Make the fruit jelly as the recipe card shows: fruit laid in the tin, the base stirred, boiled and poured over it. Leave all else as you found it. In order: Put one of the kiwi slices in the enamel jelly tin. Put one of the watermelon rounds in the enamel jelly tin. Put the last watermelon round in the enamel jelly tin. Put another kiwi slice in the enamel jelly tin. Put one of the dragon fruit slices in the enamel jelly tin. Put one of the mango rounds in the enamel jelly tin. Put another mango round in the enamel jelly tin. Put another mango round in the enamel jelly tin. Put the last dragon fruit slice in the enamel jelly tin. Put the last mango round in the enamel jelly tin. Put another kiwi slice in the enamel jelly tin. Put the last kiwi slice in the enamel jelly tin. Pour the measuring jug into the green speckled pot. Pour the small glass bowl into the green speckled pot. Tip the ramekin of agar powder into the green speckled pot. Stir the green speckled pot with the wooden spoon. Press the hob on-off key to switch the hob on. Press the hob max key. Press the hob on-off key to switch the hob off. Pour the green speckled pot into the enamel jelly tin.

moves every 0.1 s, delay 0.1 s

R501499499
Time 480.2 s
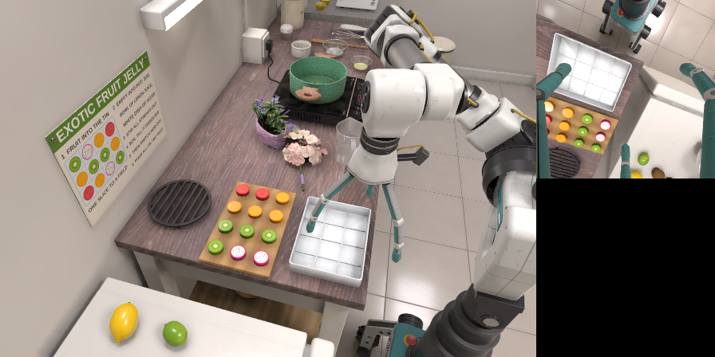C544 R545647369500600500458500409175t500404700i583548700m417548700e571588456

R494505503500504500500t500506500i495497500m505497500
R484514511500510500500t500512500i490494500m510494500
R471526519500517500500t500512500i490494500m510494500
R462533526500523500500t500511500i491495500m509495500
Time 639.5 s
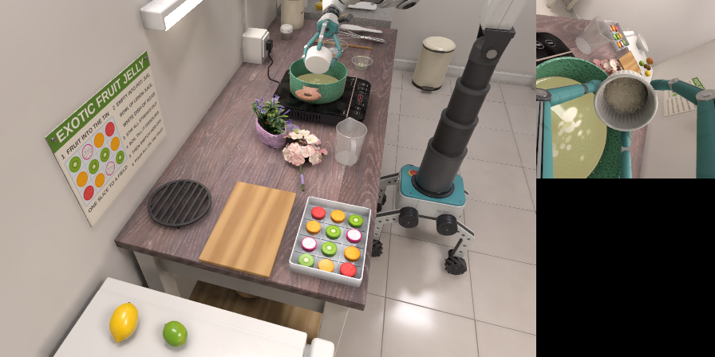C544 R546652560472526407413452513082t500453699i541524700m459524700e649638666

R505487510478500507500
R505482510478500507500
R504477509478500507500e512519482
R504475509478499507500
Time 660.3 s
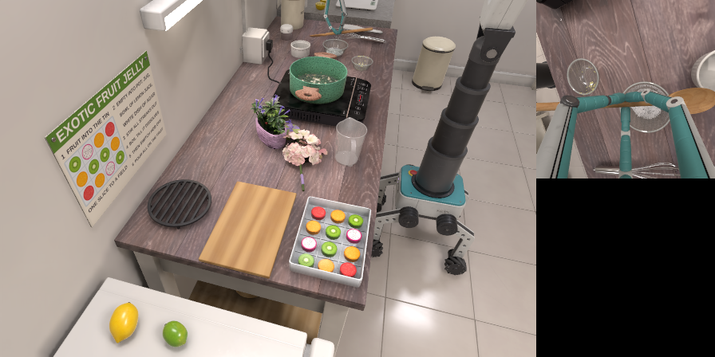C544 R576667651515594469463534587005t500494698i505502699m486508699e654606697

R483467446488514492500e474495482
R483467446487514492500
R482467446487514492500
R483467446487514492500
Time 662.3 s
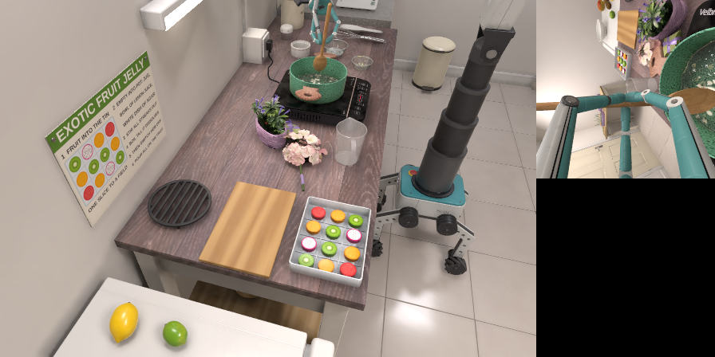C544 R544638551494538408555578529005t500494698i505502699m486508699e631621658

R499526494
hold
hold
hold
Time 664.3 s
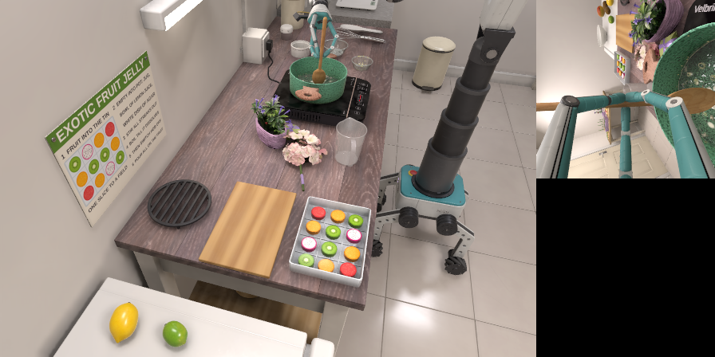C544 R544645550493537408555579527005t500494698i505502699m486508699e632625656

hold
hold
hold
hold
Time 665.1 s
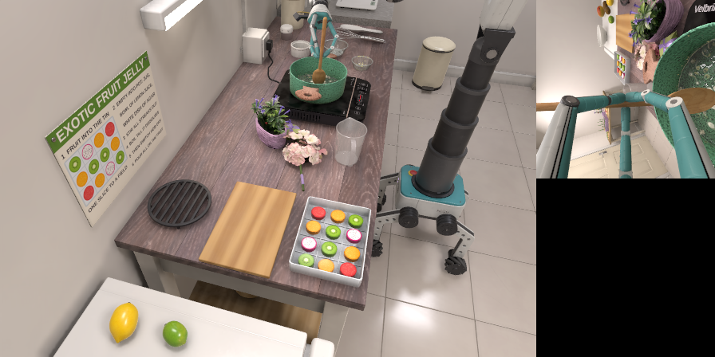C544 R544645550493537408555579527005t500494698i505502699m486508699e632625656

hold
hold
hold
hold
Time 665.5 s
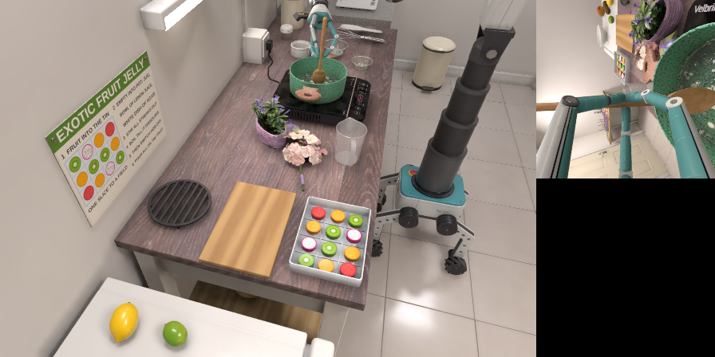C544 R544645550493537408555579527005t500494698i505502699m486508699e632625656

hold
hold
hold
hold
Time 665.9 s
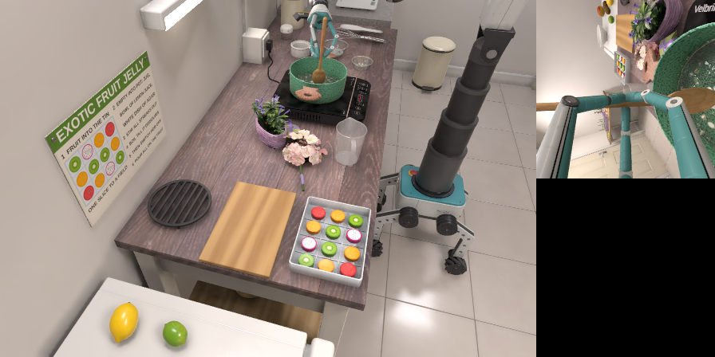C544 R544645550493537408555579527005t500494698i505502699m486508699e632625656

hold
hold
hold
hold
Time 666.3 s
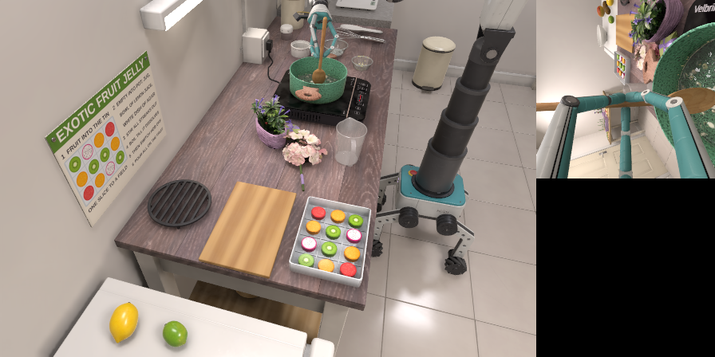C544 R544645550493537408555579527005t500494698i505502699m486508699e632625656

hold
hold
hold
hold
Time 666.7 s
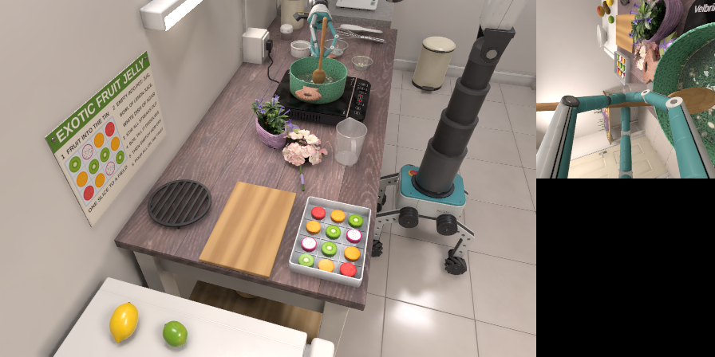C544 R544645550493537408555579527005t500494698i505502699m486508699e632625656

hold
hold
hold
hold
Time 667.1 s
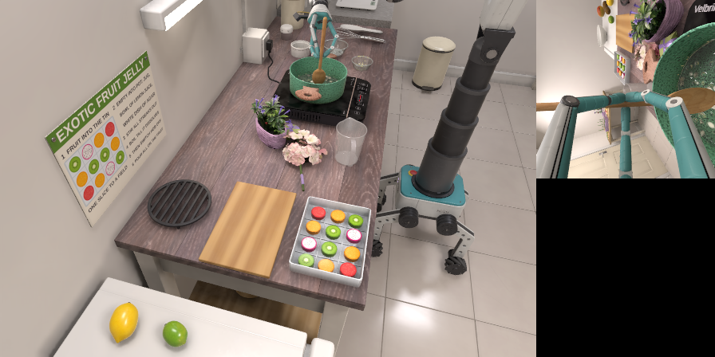C544 R544645550493537408555579527005t500494698i505502699m486508699e632625656

hold
hold
hold
hold
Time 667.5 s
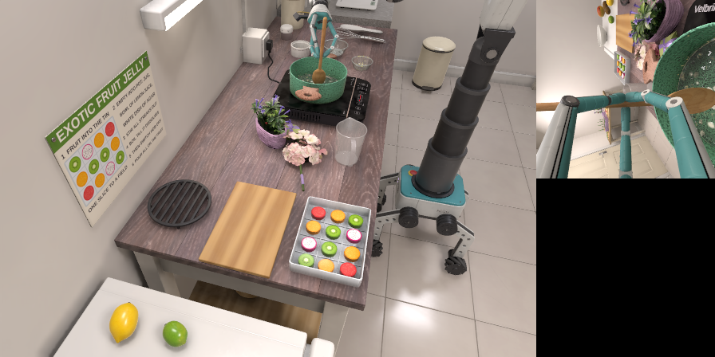C544 R544645550493537408555579527005t500494698i505502699m486508699e632625656

hold
hold
hold
hold
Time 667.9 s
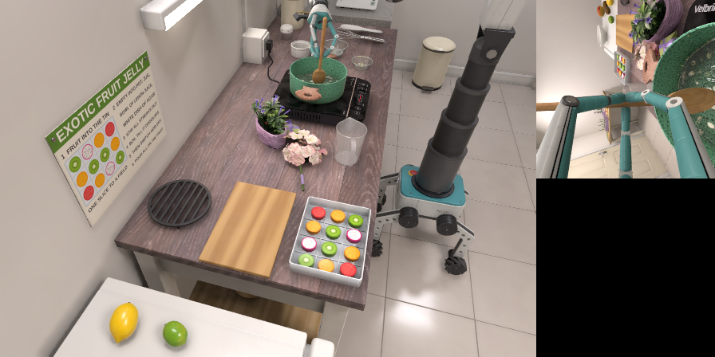C544 R544645550493537408555579527005t500494698i505502699m486508699e632625656

hold
hold
hold
hold
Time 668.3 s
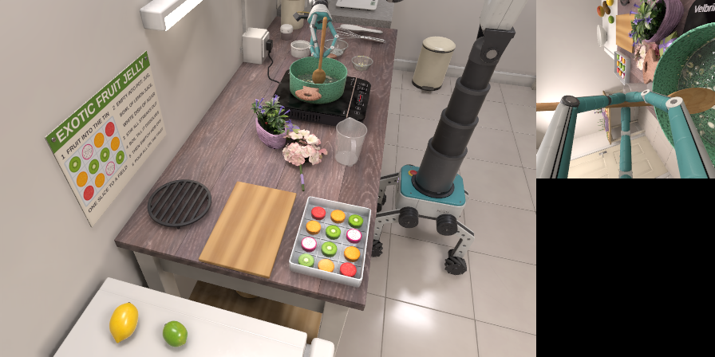C544 R544645550493537408555579527005t500494698i505502699m486508699e632625656

hold
hold
R493508500502500501500
R485516498503499502500
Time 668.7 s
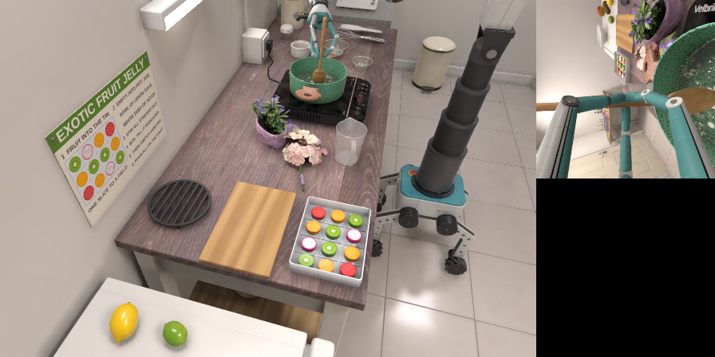C544 R543645550493538408555579528005t500494698i505502699m486508699e632625656

R484516485503499502500
R491509471
R510502464
R528498469e509510506
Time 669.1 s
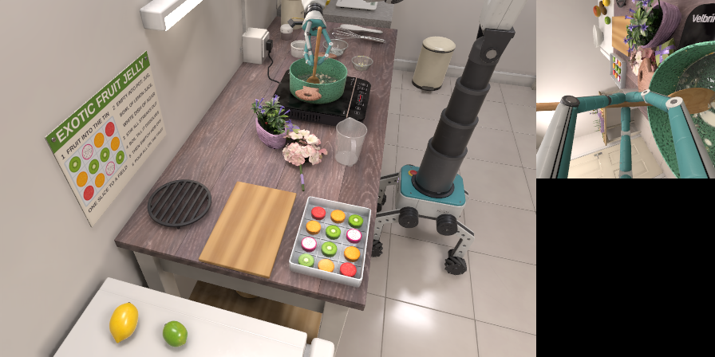C544 R540650543493540409554579530005t500494698i505502699m486508699e629624648

R543498488
R547499508
R541499528
R531499540500500500500
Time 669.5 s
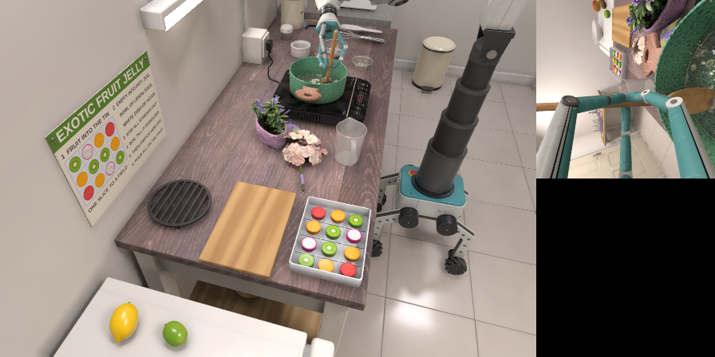C544 R554650543492540409554579530005t500494698i505502699m486508699e637629659

R513499547
R497499548
R479499543t499508497i490498497m516491494
R466499534
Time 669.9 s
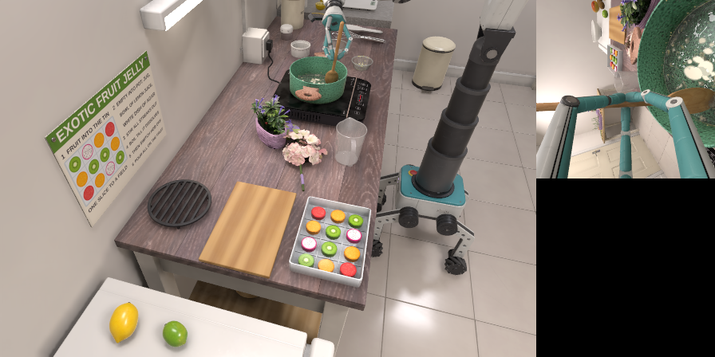C544 R554650562492540409554579530005t500494698i505502699m486509699e642629669

R456499518
R451499502
R453499484
R459499470
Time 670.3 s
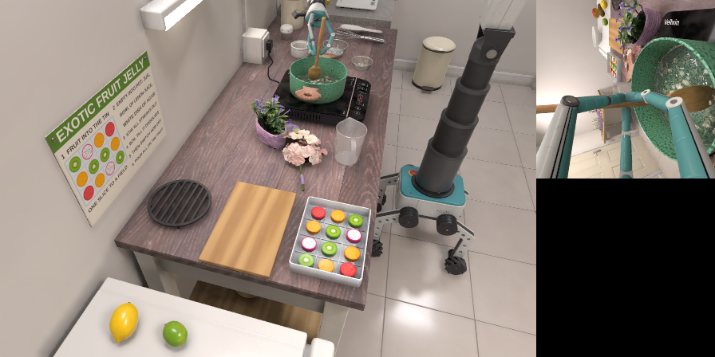C544 R539650564493540408553579530005t500494698i505502700m487509699e632623659

R473499457
R488499450
R506499449e495501480
R522499454e504510496
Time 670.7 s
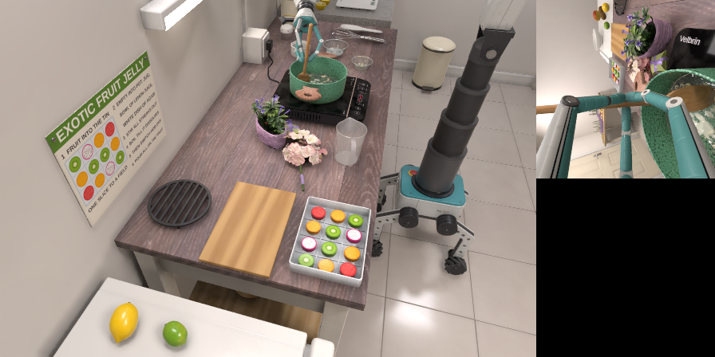C544 R532650548493540409554579530005t500494698i505502700m487509699e625619645

R537499465
R547499478
R551498496t499508497i490499496m515489494
R550499512
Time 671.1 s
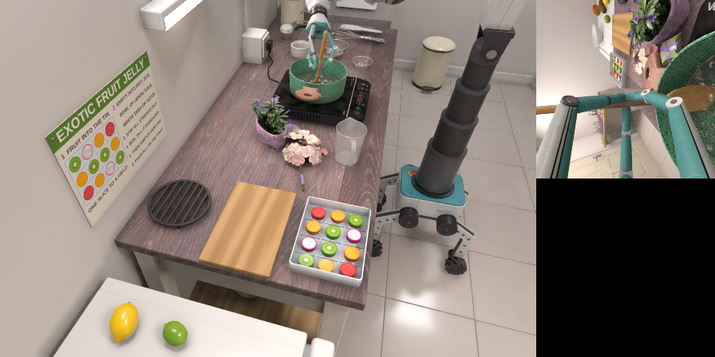C544 R546650539492541409554579530005t500494698i505502700m487509699e631626652

R542499528
R531499539
R513499547
R497499549
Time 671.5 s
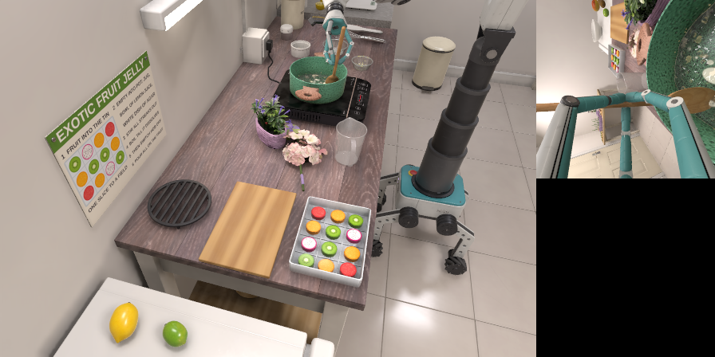C544 R558650552492540409554579530005t500494698i505502699m486509700e641630666

R479499543
R465499534
R455499518
R451499502
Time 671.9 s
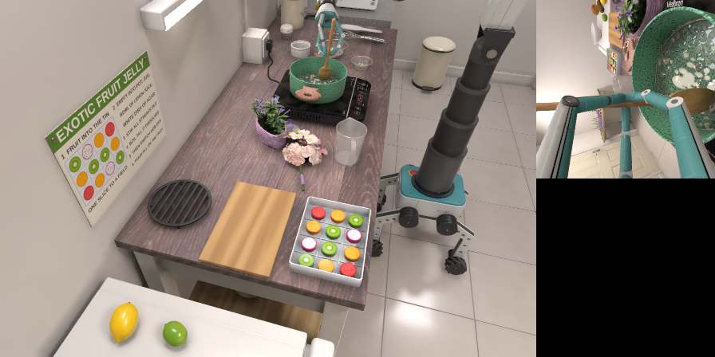C544 R548650565492540409554579530005t500494698i505502699m486509700e638626666

R453498484
R460499469
R473499457e473482456
R488499450e482489464
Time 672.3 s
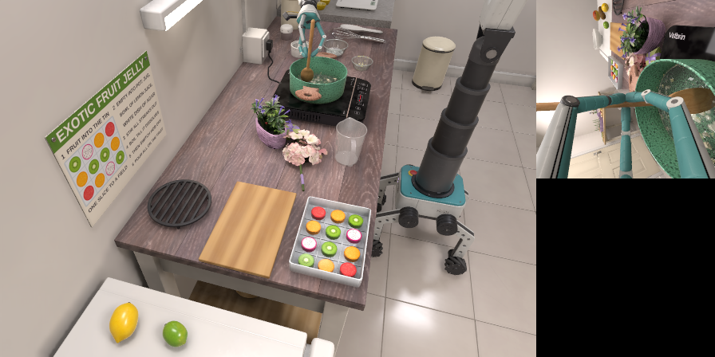C544 R533650557493540408554579530005t500494698i505502699m486509700e626619650

R506499450e495501480
R522499454e505512495
R537499465
R547499478
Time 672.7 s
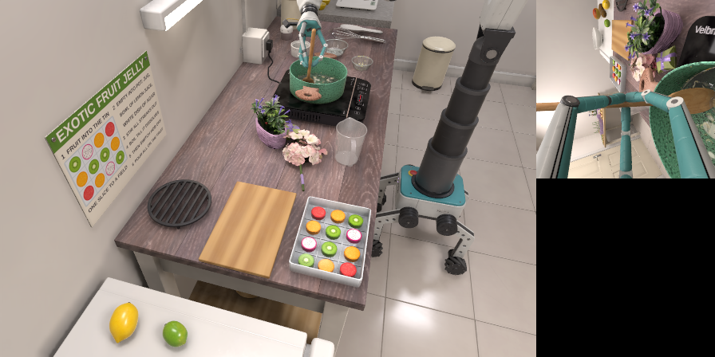C544 R537650541493541409554579531005t500494698i505502699m486509700e627621647

R551498496
R551499511
R542499528
R531499539
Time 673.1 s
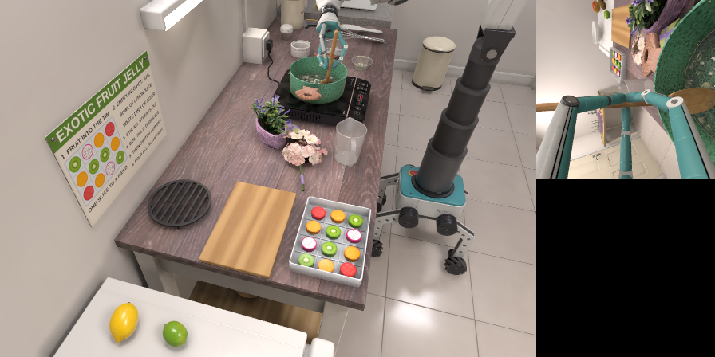C544 R554650543492540409554579530005t500494698i505502699m486509700e637629660

R513499547
R497499548
R478499543
R465499534
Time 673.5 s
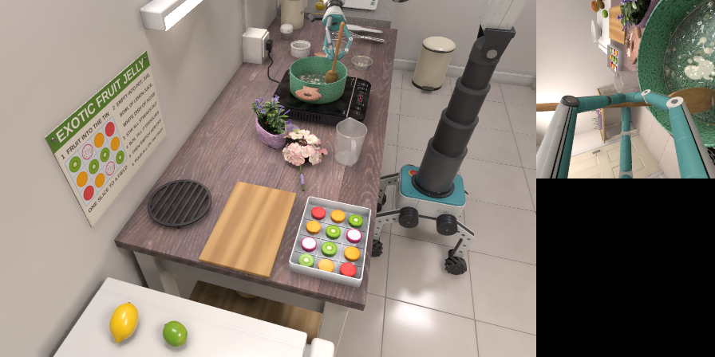C544 R555650560492540409554579530005t500494698i505502699m486509700e642628669

R455499518
R451499503
R453499484
R459499470
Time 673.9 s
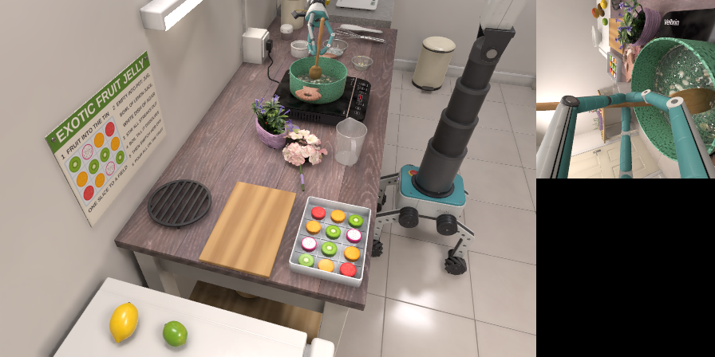C544 R539650564493540408554579530005t500494698i505502699m486509700e632622659

R473499457e473482456
R488499450e482489465
R507499449
R522498454
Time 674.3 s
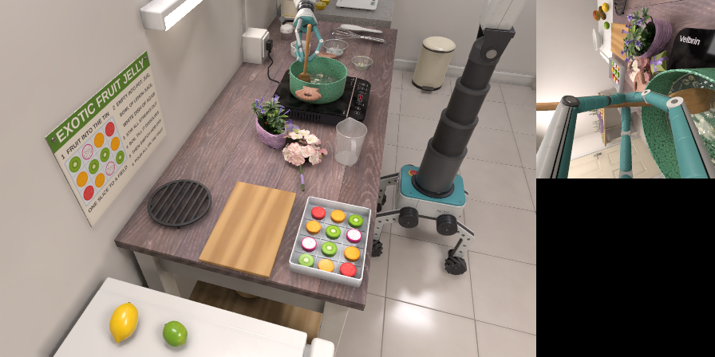C544 R532650548493540409554579530005t500494698i505502699m486509700e624618646

R537498465
R547498478
R551499496
R550499512
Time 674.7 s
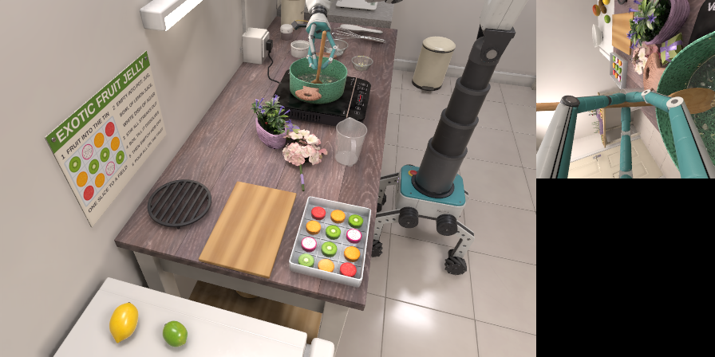C544 R546649539492541409553579530005t500494698i505502699m486509700e631625653

R542500528
R531499539e526505541
R514499547
R497499548
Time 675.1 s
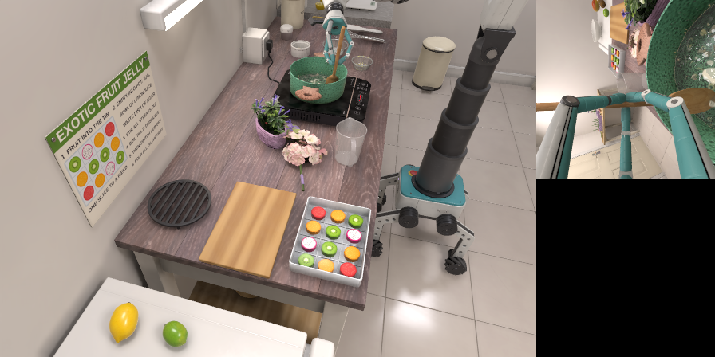C544 R558649552492540409553579530005t500494698i505502699m486509700e641628667

R479499543
R465499534
R455499518
R451499502
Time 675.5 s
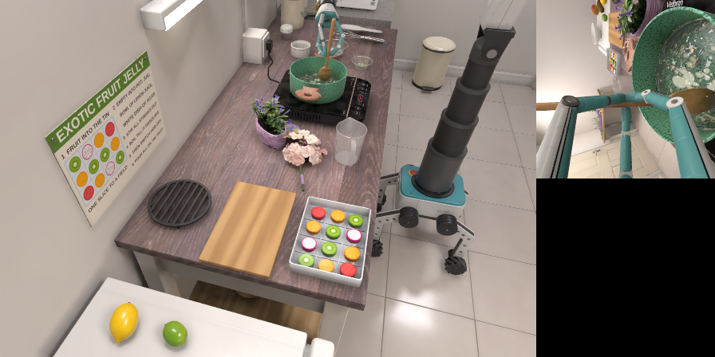C544 R548650565492540409554579530005t500494698i505502699m486509700e638625667

R453499484
R460499473
R475499475
hold
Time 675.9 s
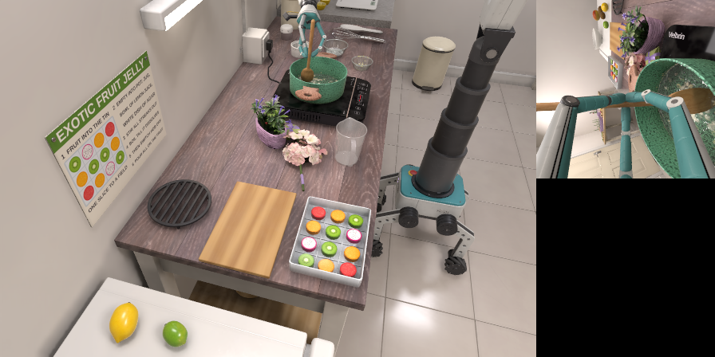C544 R533650558493540409553579530005t500494698i505502699m486509700e627618652

hold
hold
hold
hold
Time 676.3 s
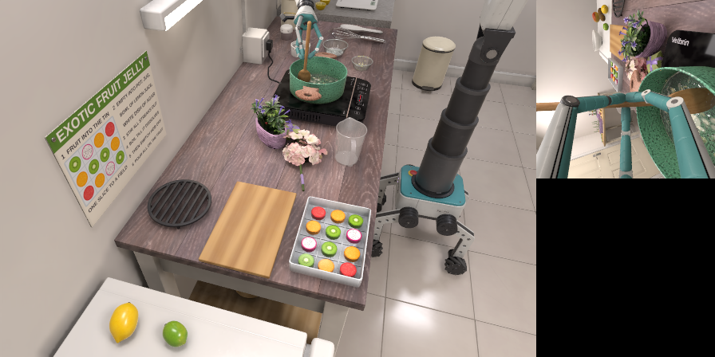C544 R532650558492540409553579530005t500494698i505502699m486509700e626618651

hold
hold
hold
R499499480
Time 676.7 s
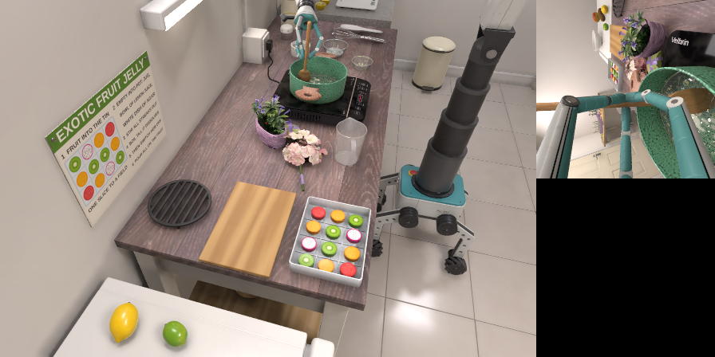C544 R532650558492540409554579530005t500494698i505502699m486509700e626618651

R499498463
R508498450
R521499452e503509494
R537499464t499508497i490498497m516490493e513517513
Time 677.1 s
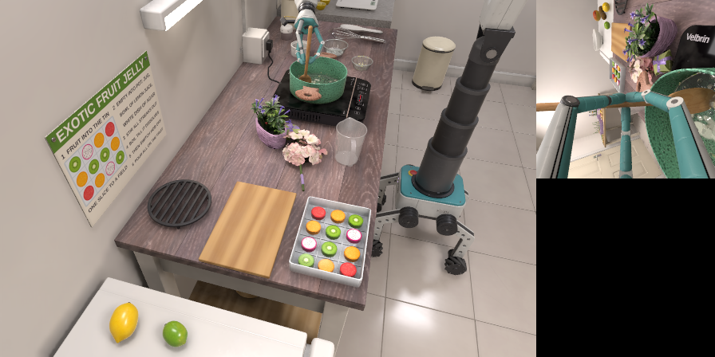C544 R534650544493540409554579530005t500494698i505502699m486509700e625619646

R547499478e520520526
R552499497e526521536
R550499512e529517541
R542499528
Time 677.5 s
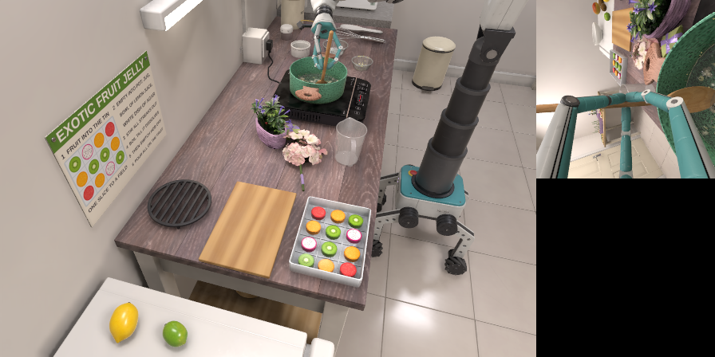C544 R550649541492541409554579530005t500494698i505502699m486509699e634626657

R531499539
R513499547
R497499548
R479499543
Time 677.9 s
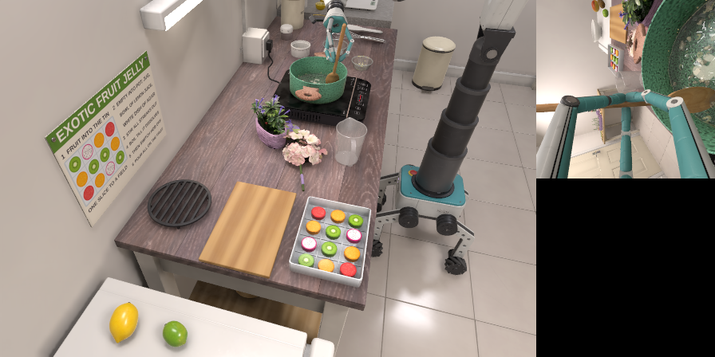C544 R557649556492540409554579530005t500494698i505502699m486509699e642627670

R466499534
R455499518
R451499502
R453499484
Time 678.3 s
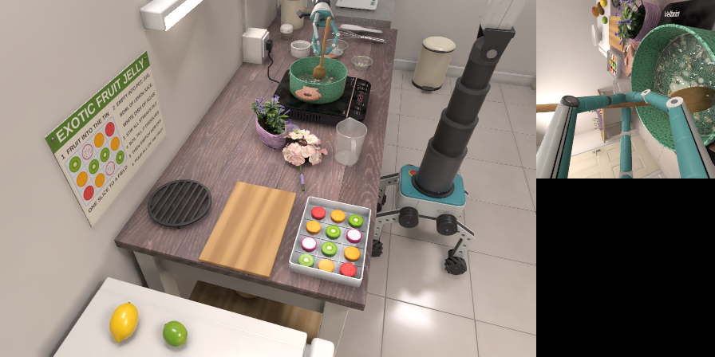C544 R543650565493540409553579530005t500494698i505502699m486509699e635623664

R459499470
R473499457
R488499450
R506499449e495501480
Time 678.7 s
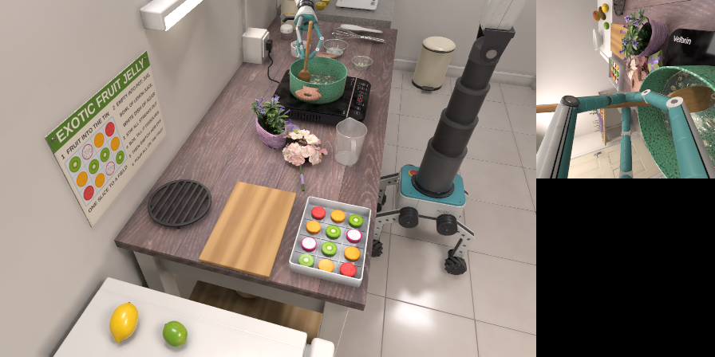C544 R532650553493540409554579530005t500494698i505502699m486509699e625618648

R522498454e504510496
R537499465e514517514
R547499478
R551499496
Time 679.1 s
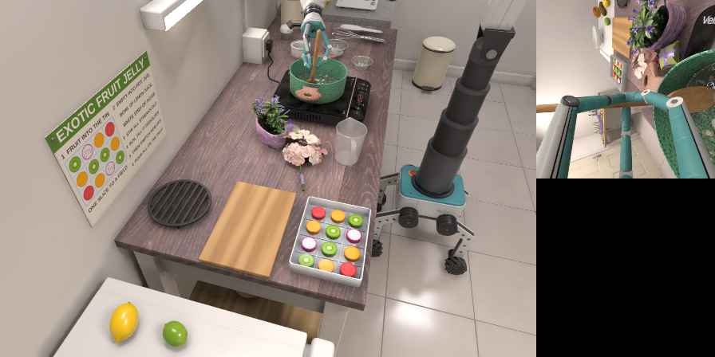C544 R542650539492541409554579531005t500494698i505502699m486509699e628622650

R550498512
R542499528
R531500539
R513499547
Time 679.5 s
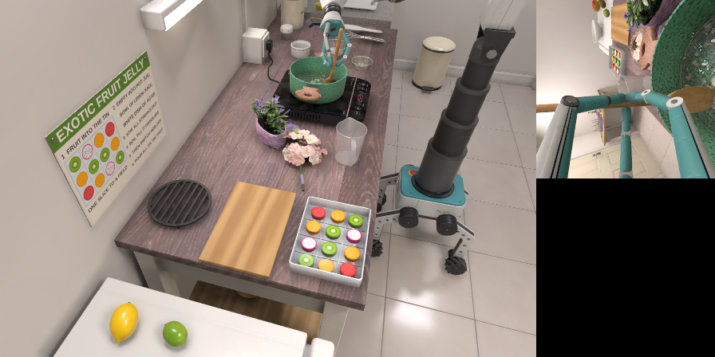C544 R557649547492540409553579530005t500494698i505502699m486509699e639628665

R497499548
R479499543
R466499534
R455499519
